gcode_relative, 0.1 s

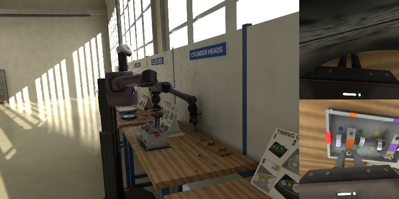R 326 -64 151, -1 -1 -100, -66 75 0, 22. L 598 285 15, 12 2 -99, 20 -98 0, 12. Base. Camera 697 -1633 579, -26 96 -13, 97 25 -6

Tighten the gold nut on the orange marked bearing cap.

T1 G91 G1 X0.0 Y-0.1 Z0.0 A0.3 B-0.2 C9.5 S27.1
T2 G91 G1 X0.0 Y0.0 Z0.0 A0.0 B0.0 C0.0 S0.0
